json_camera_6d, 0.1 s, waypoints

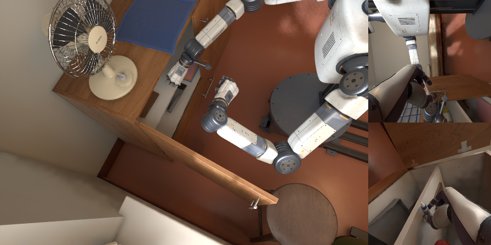R -56 -207 1182, -37 11 92, -41 87 -27, 5, tips 16 32 124, 16 60 125, 6 44 69, -10 40 61, -21 39 55. L 158 -154 950, -20 -51 84, -83 55 13, 14, tips 15 -27 124, 15 -66 125, 6 -45 75, -10 -40 66, -21 -39 59. Base. Camera 1038, -15 -35 -92
{"right": {"position": [-0.056, -0.207, 1.182], "rotation": [0.836, 0.473, 0.278, -0.405, 0.874, -0.269], "gripper": 0.005, "thumb": [0.016, 0.032, 0.124], "index": [0.016, 0.060, 0.125], "middle": [0.006, 0.044, 0.069], "ring": [-0.010, 0.040, 0.061], "little": [-0.021, 0.039, 0.055]}, "left": {"position": [0.158, -0.154, 0.950], "rotation": [0.525, 0.665, 0.531, -0.827, 0.546, 0.134], "gripper": 0.014, "thumb": [0.015, -0.027, 0.124], "index": [0.015, -0.066, 0.125], "middle": [0.006, -0.045, 0.075], "ring": [-0.010, -0.040, 0.066], "little": [-0.021, -0.039, 0.059]}, "base": [0.000, 0.000, 0.000]}

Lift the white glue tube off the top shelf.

{"right": {"position": [0.008, -0.203, 1.138], "rotation": [0.835, 0.476, 0.275, -0.409, 0.872, -0.268], "gripper": 0.000, "thumb": [0.016, 0.042, 0.121], "index": [0.018, 0.050, 0.122], "middle": [0.006, 0.044, 0.065], "ring": [-0.010, 0.041, 0.057], "little": [-0.021, 0.040, 0.052]}, "left": {"position": [0.157, -0.160, 0.959], "rotation": [0.300, 0.785, 0.543, -0.932, 0.361, -0.007], "gripper": 0.013, "thumb": [0.015, -0.027, 0.124], "index": [0.015, -0.067, 0.125], "middle": [0.006, -0.045, 0.074], "ring": [-0.010, -0.040, 0.065], "little": [-0.022, -0.040, 0.059]}, "base": [0.000, 0.000, 0.000]}
